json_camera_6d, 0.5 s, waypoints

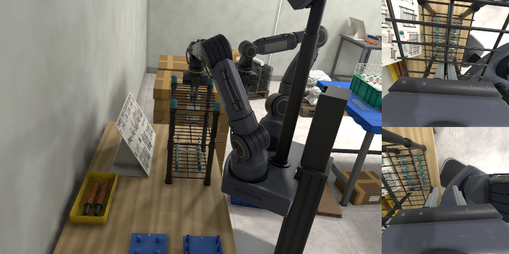R 229 -138 1485, -8 89 45, 100 5 7, 36. L 11 -129 1455, -9 88 46, 100 6 7, 6. Base. Camera 910, 8 -89 -45
{"right": {"position": [0.229, -0.138, 1.485], "rotation": [-0.036, -0.457, 0.889, 0.996, 0.052, 0.067], "gripper": 0.036}, "left": {"position": [0.011, -0.129, 1.455], "rotation": [-0.035, -0.467, 0.884, 0.996, 0.060, 0.071], "gripper": 0.006}, "base": [0.000, 0.000, 0.000]}

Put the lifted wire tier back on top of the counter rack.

{"right": {"position": [0.229, -0.138, 1.485], "rotation": [-0.036, -0.457, 0.889, 0.996, 0.052, 0.068], "gripper": 0.036}, "left": {"position": [0.010, -0.121, 1.459], "rotation": [-0.036, -0.458, 0.888, 0.996, 0.060, 0.071], "gripper": 0.000}, "base": [0.000, 0.000, 0.000]}
